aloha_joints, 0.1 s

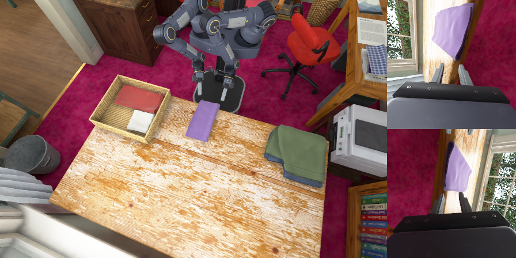R joints 8 81 6 124 -10 -81 -128, 450 -58 803, 84 30 -46, 41 22 89, 36. L joints -50 95 -29 124 -149 71 126, 447 96 800, 89 0 -46, -46 -11 -88, 36. Torso joints 565. Base. Camera 1139 170 1837, -38 -16 -91, -31 95 -4
[-0.864, 1.666, -0.514, 2.167, -2.603, 1.246, 2.194, 0.32, 0.133, 1.410, 0.099, 2.172, -0.171, -1.417, -2.237, 0.32, 0.565, 0.000, 0.000, 0.000]

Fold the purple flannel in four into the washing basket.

[-0.862, 1.784, -0.549, 2.122, -2.653, 1.362, 2.194, 0.32, 0.122, 1.547, 0.150, 2.096, -0.124, -1.547, -2.228, 0.32, 0.566, 0.000, 0.000, 0.000]
